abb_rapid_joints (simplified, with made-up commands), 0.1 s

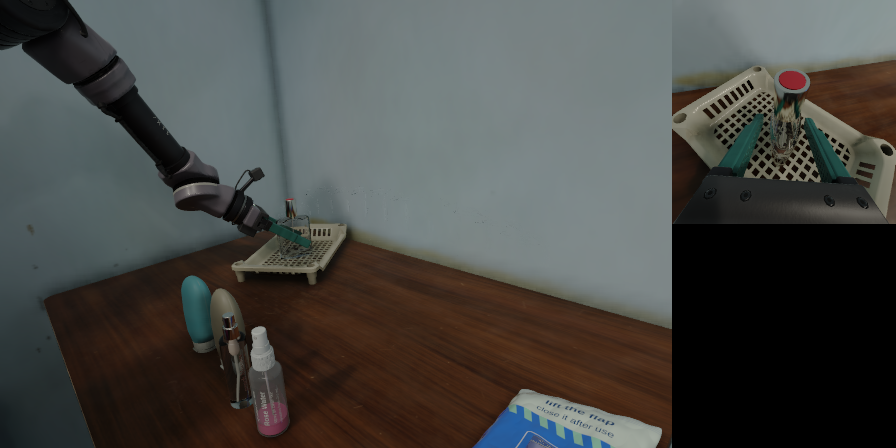R joints -2 79 -8 67 -103 40 -53, 1026 -273 795, 49 -64 -59, -79 -61 0, 60. Camera 267 -608 1069, 91 30 -29, 29 -95 -8
MoveAbsJ [-2.5,78.9,-7.8,66.9,-102.5,39.6,-53.3], v10, fine, tool0;
g_MoveTo 59.8;

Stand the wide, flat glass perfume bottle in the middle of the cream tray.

MoveAbsJ [-2.8,78.4,-7.9,67.7,-102.6,39.7,-52.9], v40, fine, tool0;
